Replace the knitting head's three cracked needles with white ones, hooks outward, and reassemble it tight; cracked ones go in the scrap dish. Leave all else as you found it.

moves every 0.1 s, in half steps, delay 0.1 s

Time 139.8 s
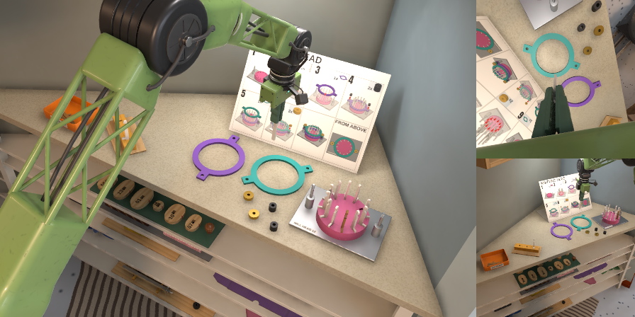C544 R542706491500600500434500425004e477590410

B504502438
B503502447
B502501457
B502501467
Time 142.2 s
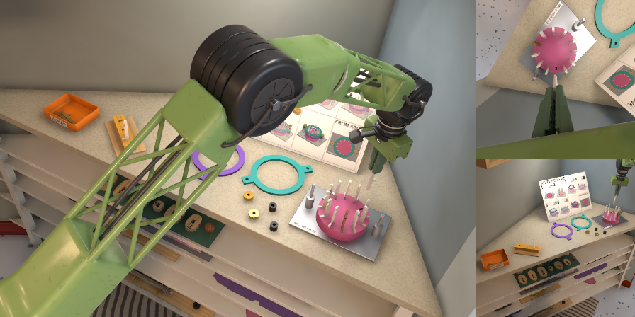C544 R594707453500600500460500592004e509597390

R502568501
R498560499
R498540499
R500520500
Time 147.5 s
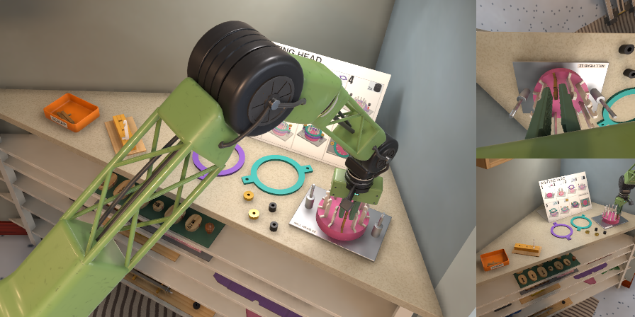C544 R579732437499600500403499523014e508594386

hold
R500500500501500498486
hold
hold
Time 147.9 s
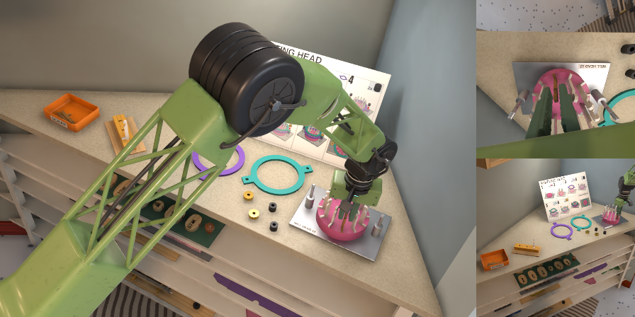C544 R579733437500600500403500523013e508594386

hold
hold
hold
hold
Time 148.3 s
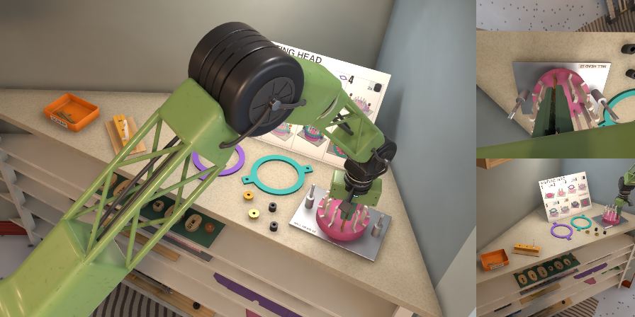C544 R579733437500600500403500523004e508594386

hold
R500476500
R500454500
R498442499
R500444500
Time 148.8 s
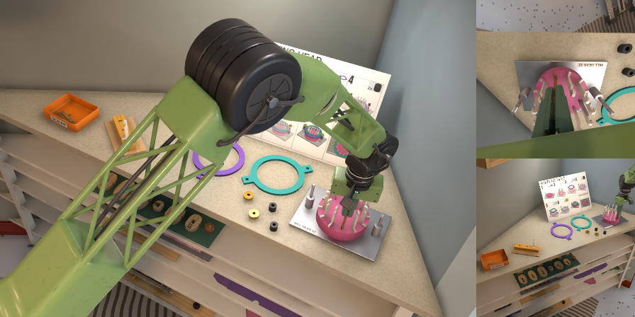C544 R579728437500600500403500523004e506592385

R500442500
R500442500
R502442501
R498444504499504502500
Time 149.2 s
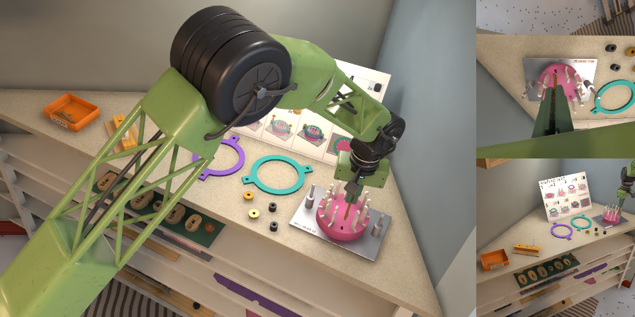C544 R579716437500600500403500523004e502586382

R488456523499522502500
R478470545500542500500
R467484564500556500500
R463494571500564500500
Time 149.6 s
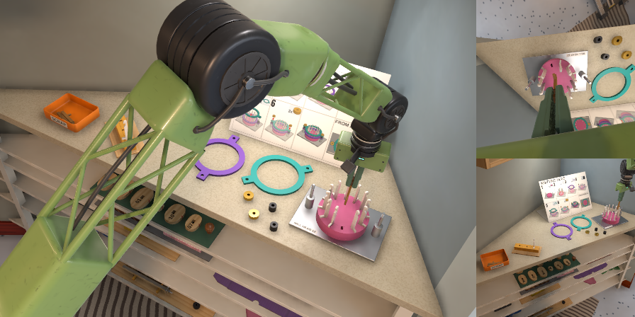C544 R577706442500600500408500538004e498583383

R461502575500568500500
R461502575500570500500
R461500575500570500500
R461500575500568500500
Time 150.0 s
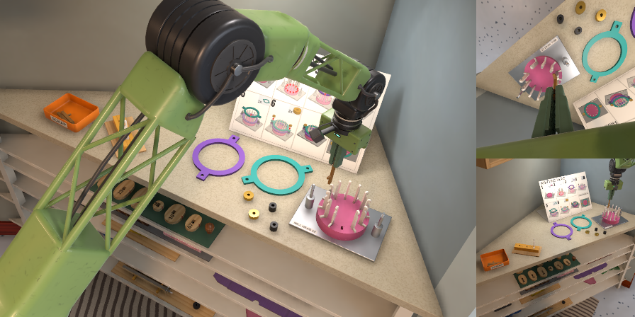C544 R569705458500600500438500578004e494585392

R466502566500560500500
R473500554500550500500
R484500533502532501500
hold
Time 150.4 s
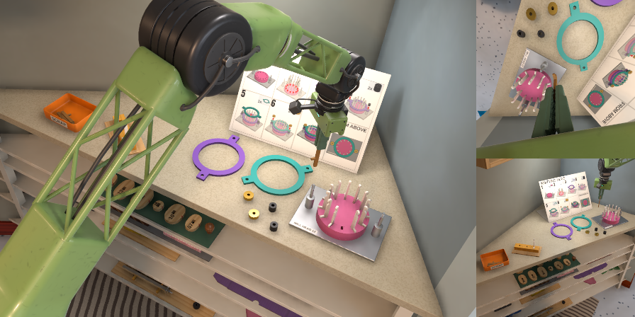C544 R562706472500600499478501598004e490588400

R499502502
hold
hold
hold
B500500502
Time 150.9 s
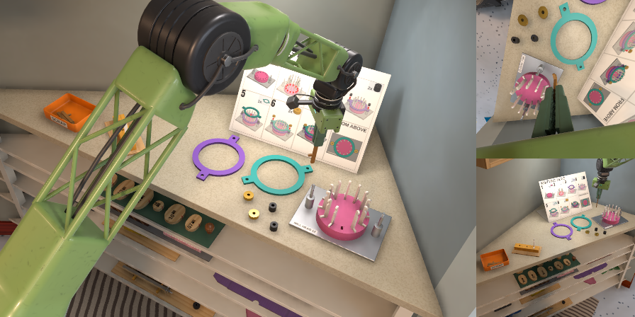C544 R561706473499600500483500599004e490589401

B500500508
B499499518
B498499530
R500498500499500497500 B498498542
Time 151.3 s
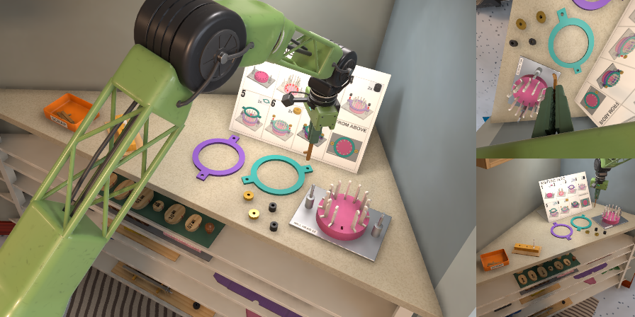C544 R557706478499600500481500598004e487589403

B498498552
R500500500 B497498560
B497497566
B496497572
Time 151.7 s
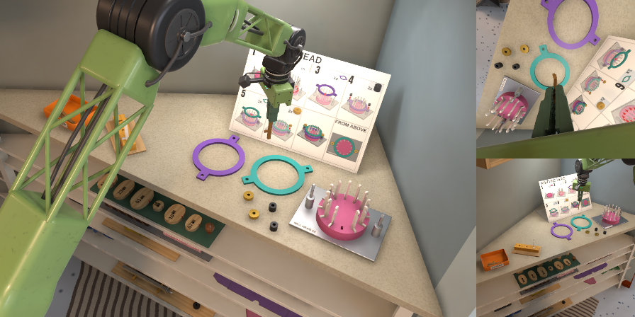C544 R528706499500600500466500594004e470588415

B495498576
B496498578
B496498578
B495499576
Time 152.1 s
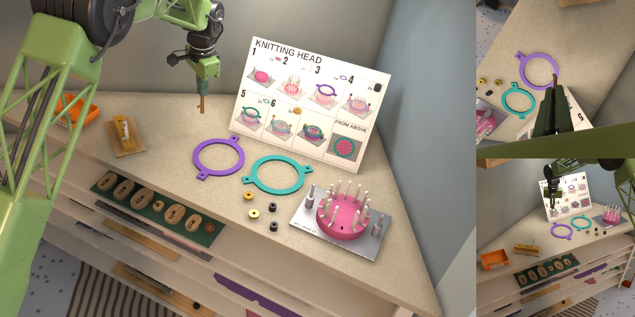C544 R479705523501600500446501584004e441588428

B495499572
B496499567
B497499560
B497499551
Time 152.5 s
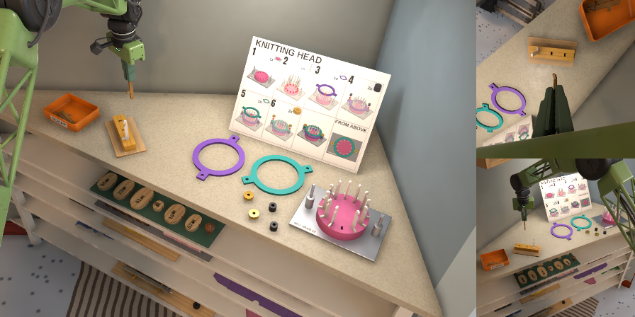C544 R427706535501600500429501570004e411588434

B497500541
B498501530
B499500519
B500499508
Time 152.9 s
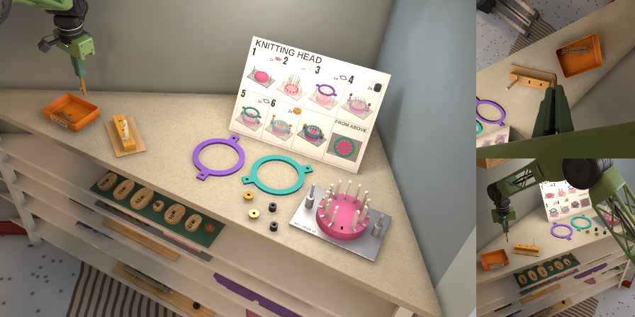C544 R395705536501600500420501561004e393588434

hold
R500500500499500502500
hold
hold
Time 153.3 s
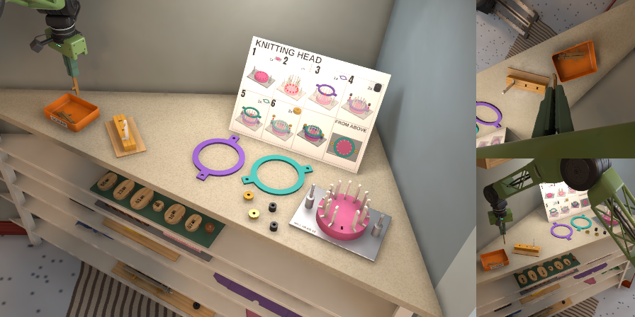C544 R392705536500600500420500560004e391588434

hold
R477500517509506521500
R454500534517512539500
R448500540521514546500
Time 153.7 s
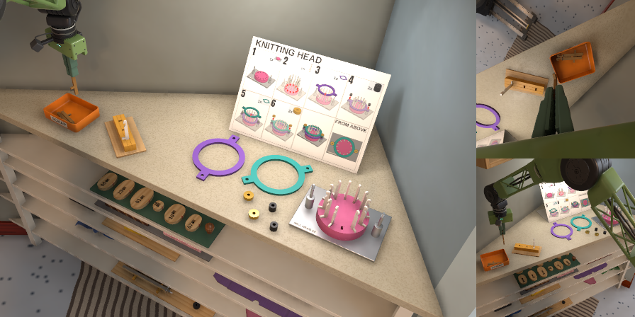C544 R390706538494600502421494561003e392588434

R448502540522514546500
R456510540523514545500
R464542533519512536500
R472576526515510527500
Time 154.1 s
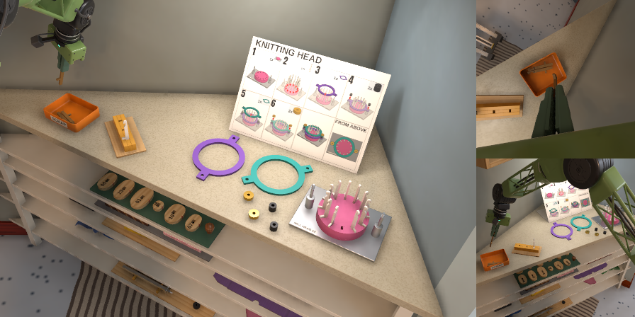C544 R380706546464591520435461565004e397589435

R486596513
R498596504
R500584500
R502568501
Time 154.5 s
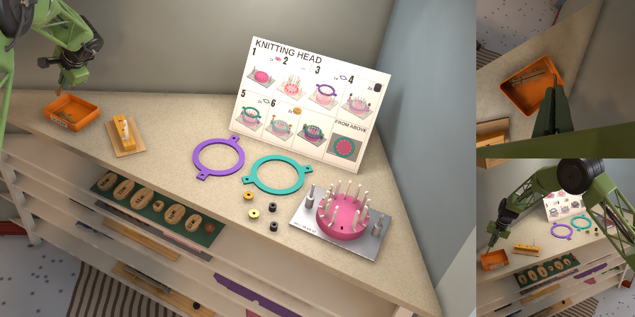C544 R376725550455585527443449564004e399598442

R501548498
R500536500500502500524
R500518500
R500504500
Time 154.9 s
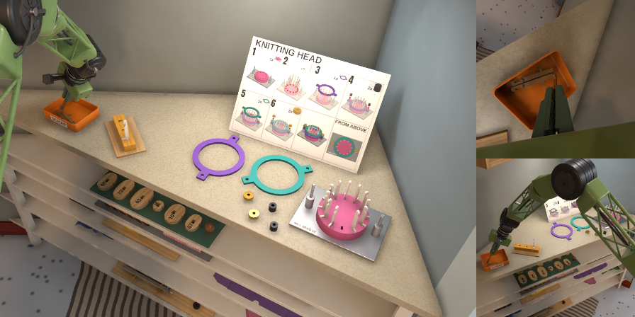C544 R376736550455585527443449565006e399605447

hold
hold
hold
hold
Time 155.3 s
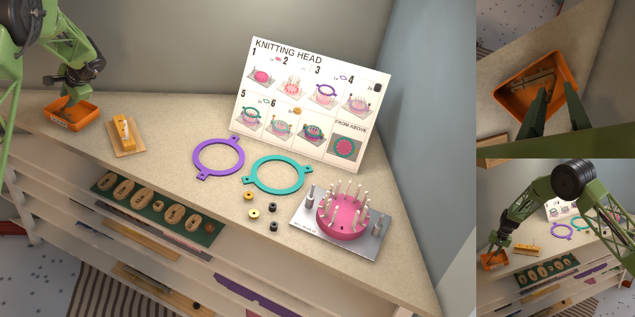C544 R376737550455585528443449565030e399605447

hold
R500476500
R504450497
R527426483497504494500
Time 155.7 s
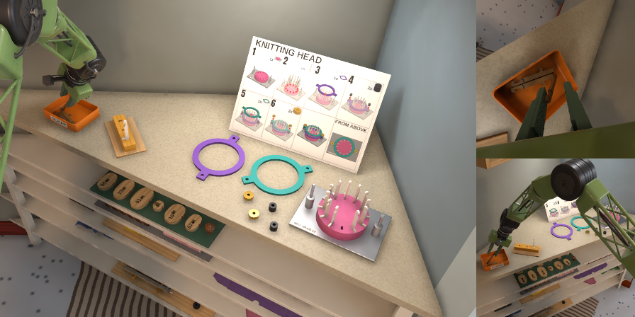C544 R376736550455585528443449565030e399604446

R557426467492508486484
R585450449486516479500
R606486435480520473500
R619506428477522471500
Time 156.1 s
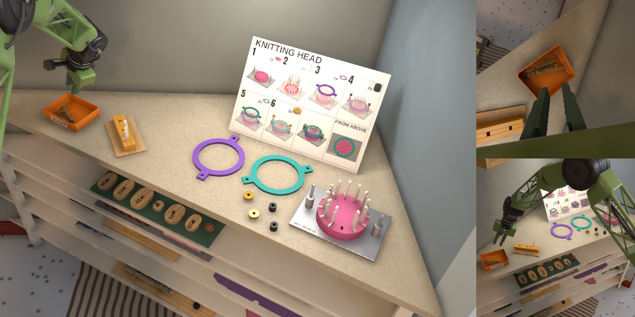C544 R387721543465590526444458571016e402592437

R621504425477522471500
R620504422474524472500
R617504423473524474500
R602504435476520478500
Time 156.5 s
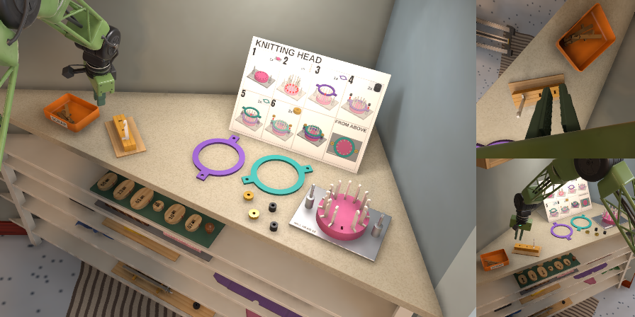C544 R413722526487598513451482585014e408586430

R579502447480516482500
R544502469488510489500
R517502489494504494500
hold
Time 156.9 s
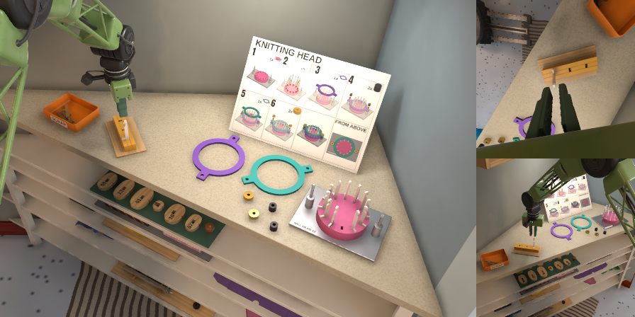C544 R429722515499600501460499592014e413584428

hold
hold
hold
R498522499
R498542499
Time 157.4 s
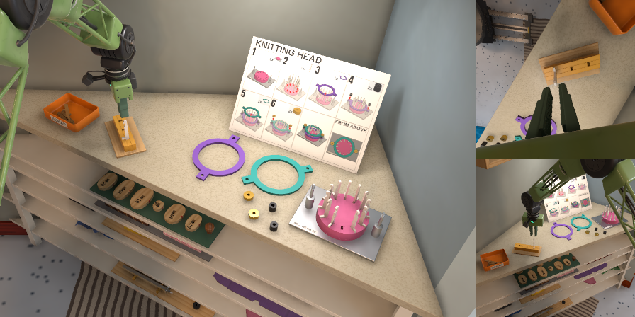C544 R430722515500600500461500592014e413585428

R500546500
R501538498
R500532500
R500532500
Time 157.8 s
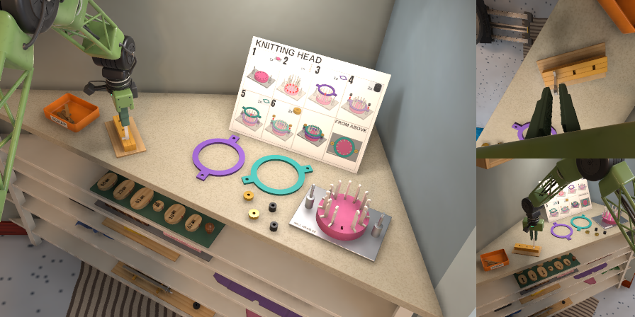C544 R430731515500600500461500592014e414589432

R500520500
hold
hold
R500500500500500500486
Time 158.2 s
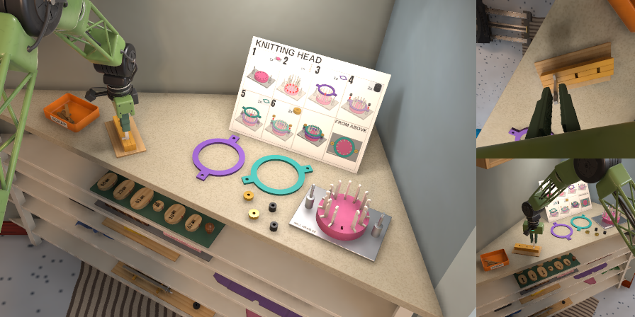C544 R430735515500600500461500592014e414591434

R500500500
hold
hold
hold
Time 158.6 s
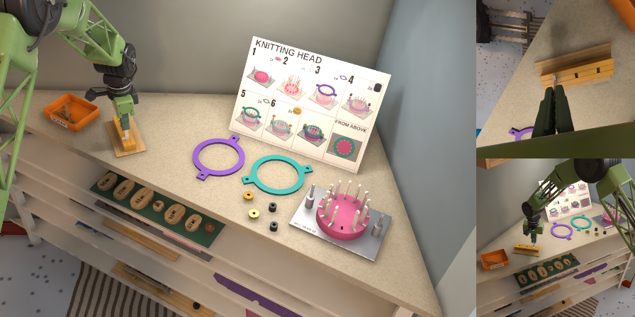C544 R430735515500600500461500592004e414591434

hold
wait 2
R500476500
R500454500
R500442500
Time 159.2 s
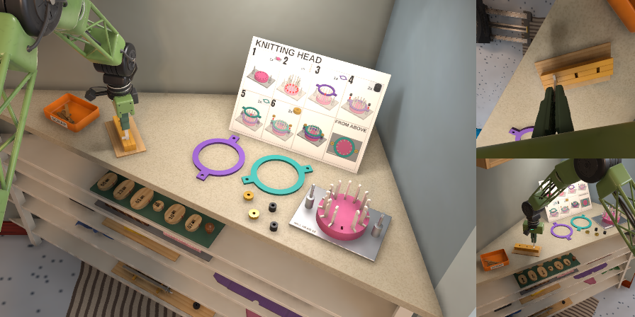C544 R430733515500600500461500592004e414590433

R500444500
R500442500
R500442500
R500444500
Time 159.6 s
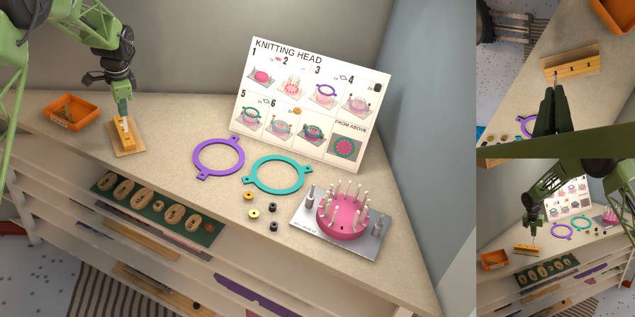C544 R430721515500600500461500592004e413584427

R501444503500494500500
R501450514499470502500
R501460528499442502500
R502476533500428500500
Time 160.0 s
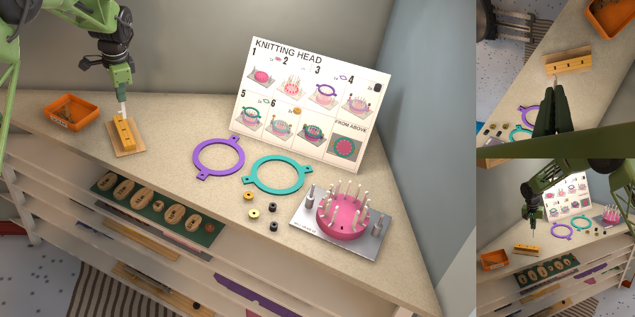C544 R430709516500600500452500588004e412580423

R503492531500430500500
R503502520500456500500
hold
hold
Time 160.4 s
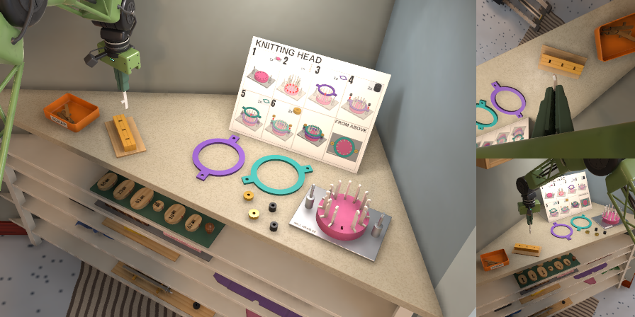C544 R430706522500600499418500557004e412582426

R500500500
B500500499
B500500494
B501500484
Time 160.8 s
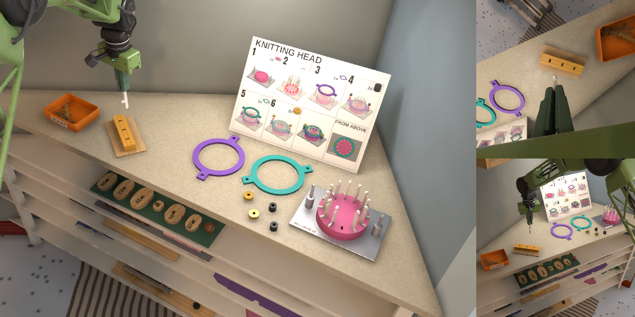C544 R431706522500600500418500557004e412582426

B502500472
B503500460
B503501450
B504501442
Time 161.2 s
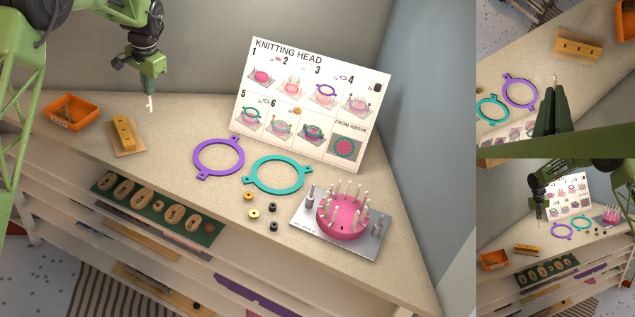C544 R453706518500600500424500565004e423582424

B504500435
R502500501 B505500429
B505501424
B505502422
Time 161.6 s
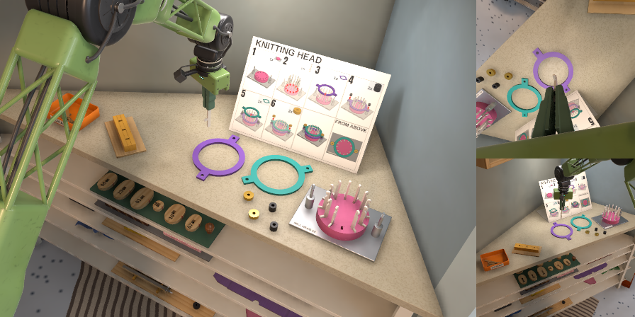C544 R497706503500600500438500579004e447582418

B505502422
B505501424
B504501427
B503502432
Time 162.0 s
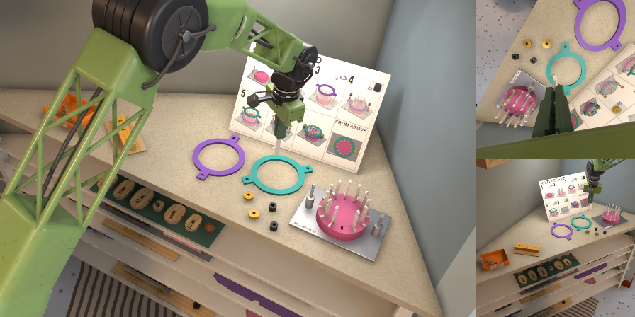C544 R542706475499600500458500591004e475582403

B503502439
B503502447
B502502456
B502501467
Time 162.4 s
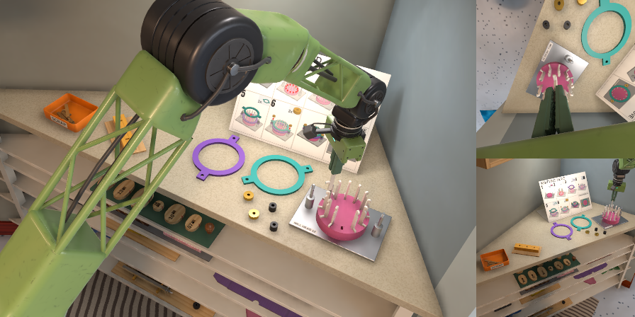C544 R571706447499600500475500597004e493582387

B501501479
B500501490
hold
hold
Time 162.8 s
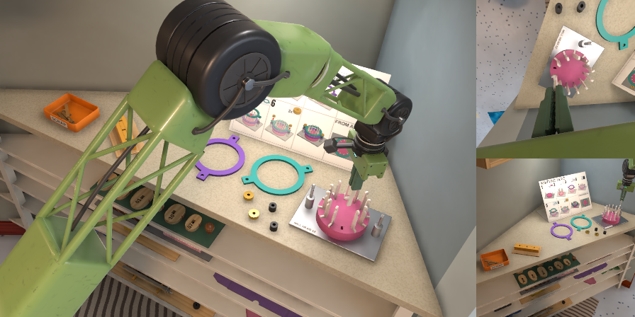C544 R579705437500600500480500598004e499582380

hold
hold
hold
hold
R500500500500470500500
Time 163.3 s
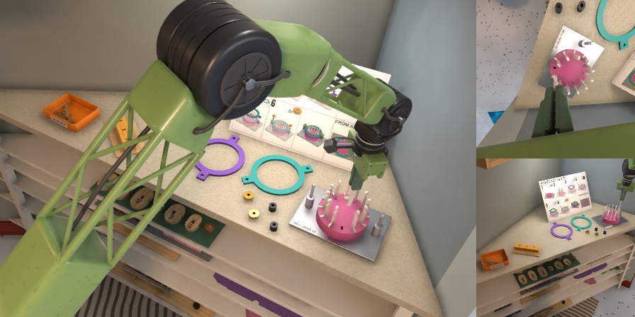C544 R579706437500600500480500598004e499582380

R501500498500440500500
R501500498500426500500
R502500496500422500500
R501500498500420500500
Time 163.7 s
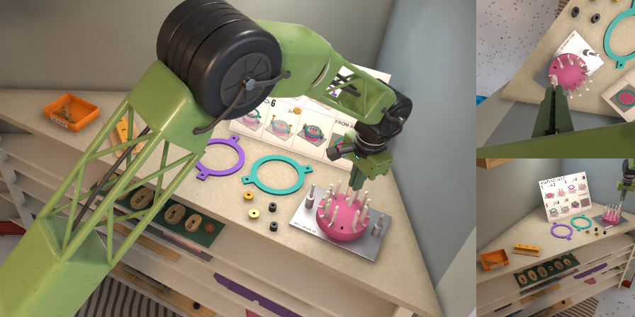C544 R579706437500600500447500585004e499582380

R501500498500422500500
R501510498500426500500
R502522496500434500500
R501544498500458500500
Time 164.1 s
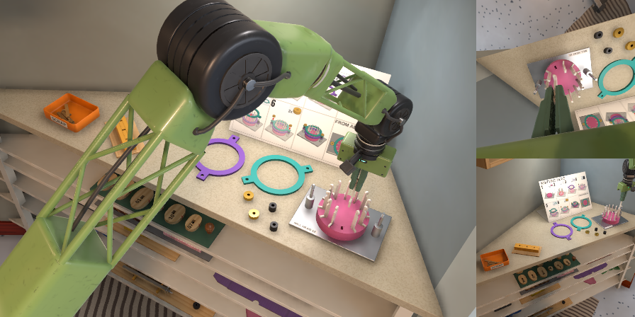C544 R579706437500600500409500541004e499582380

R500562500500484500500
R502568501
R500560500
R498536499
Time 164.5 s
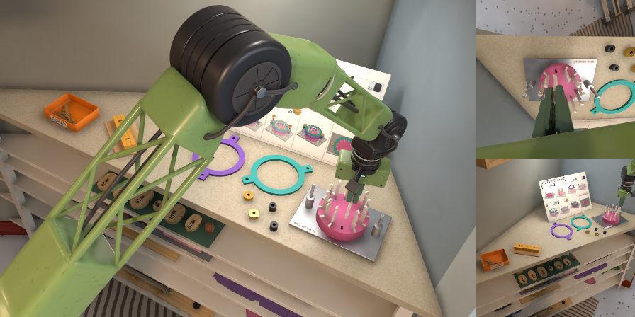C544 R580718436500600500403500523004e503587383

hold
R500500500
hold
hold
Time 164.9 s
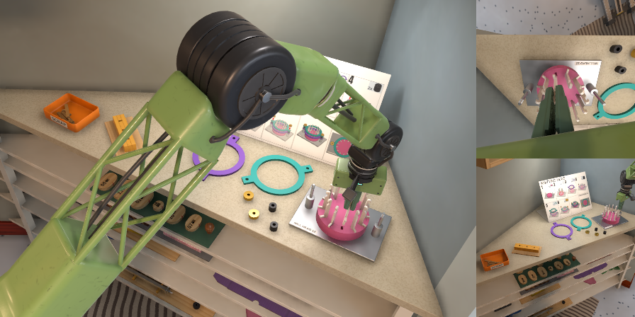C544 R579723436500600500403500523004e505589384

R500500500
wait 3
R500512500
R500524500500502500500
R500528500
R500522500
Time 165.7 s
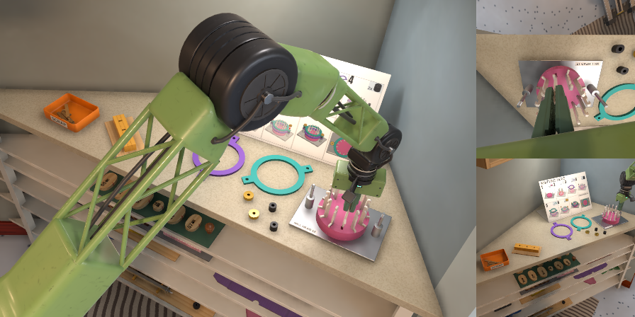C544 R579726436500600500403500524004e506590384

hold
R500504500
hold
hold
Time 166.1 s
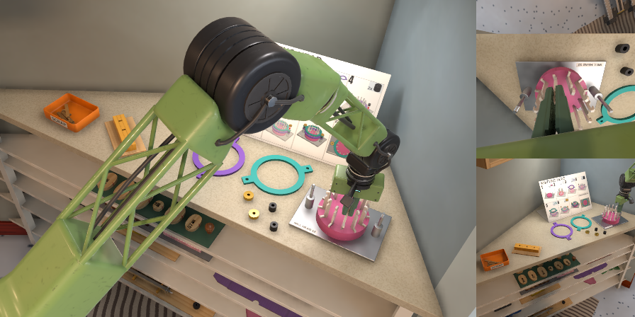C544 R579729436500600500403500524004e507592385

R500514500
R500526500
R500528500
R500518500500500500510
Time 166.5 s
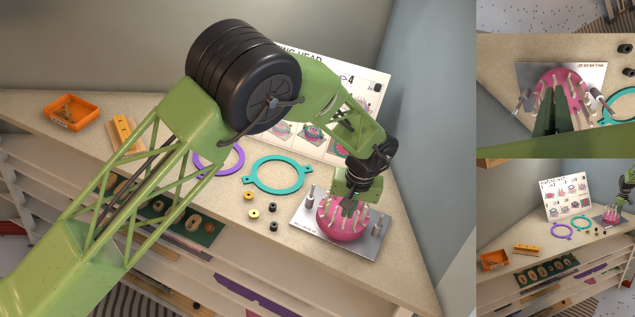C544 R579731436500600500403500524004e507593386

R500508500500500500508
hold
hold
hold
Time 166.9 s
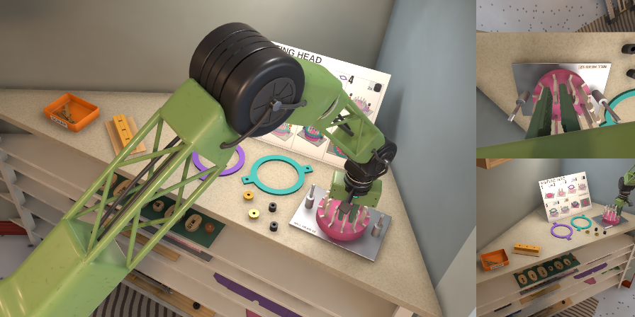C544 R579734436500600500403500524014e508594386

hold
R500468500
R496436503500500500520
R468430517501502498500
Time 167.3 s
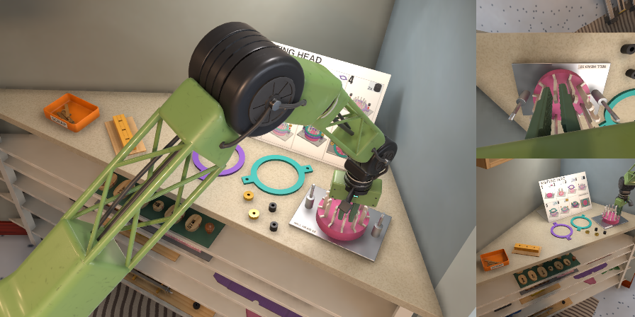C544 R579732437500600500403500524014e507593386

R438452534500506500500
R412474548500508500500
R403490552500508500500
R398500553499508502500
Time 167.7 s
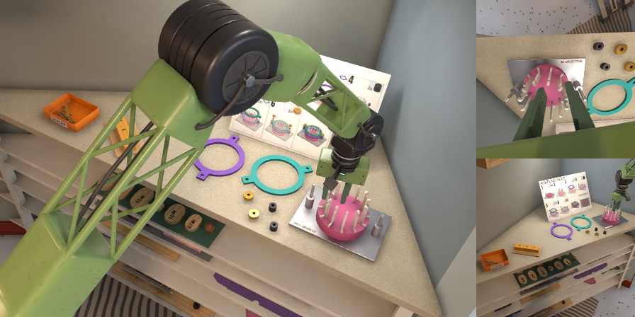C544 R568720443500600500404500528034e497585387

R397500555499508502500
R397500555500508500500
R395500554500508500500
R398500553502508501500
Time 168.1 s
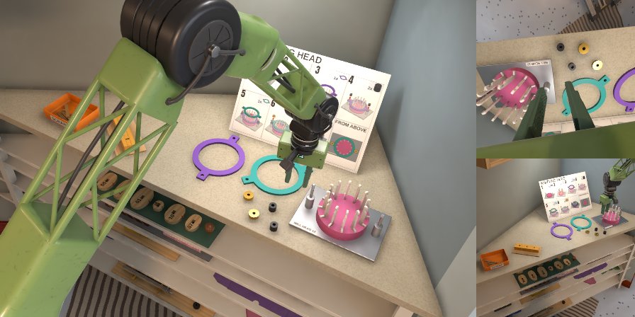C544 R546720455500600500406501533034e484580394

R398498553502508501500
R398500553499508502500
R397502555499508502500
R397500555500508500500
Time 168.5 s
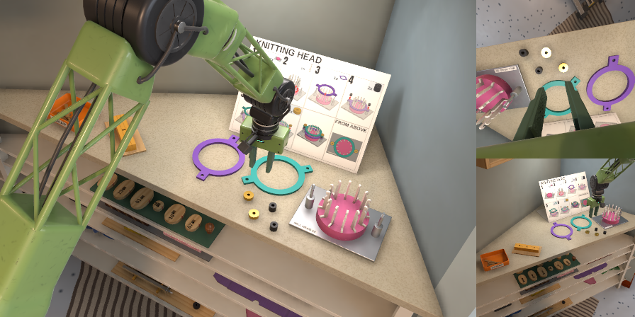C544 R523720467500600500408500539034e472577401

R398500553500508500500
R399508554502508501500
R403522552502508501500
R418552542499506502500
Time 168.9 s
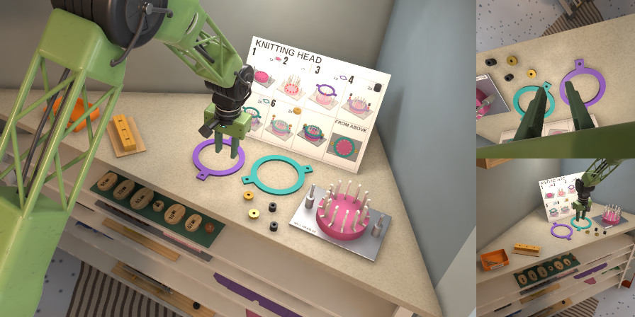C544 R501721479501600500411500545034e459576409

R440580531499504502500
R469588519
R487572507502502501500
R497542501
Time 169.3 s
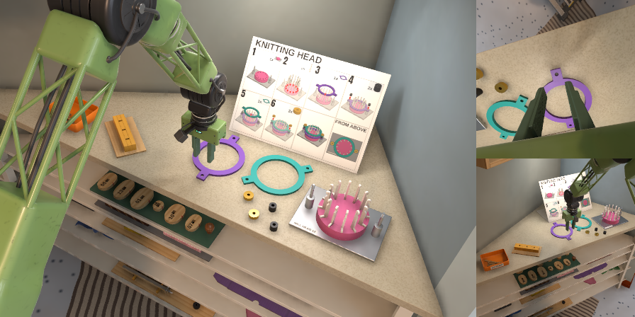C544 R488736487500600499412500548034e455584420

hold
hold
hold
R500524500
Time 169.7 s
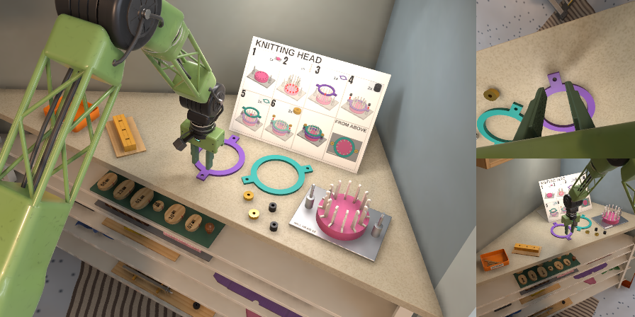C544 R487741487500600500412500548034e456587423

R500548500
R502558501
R501550498
R500530500
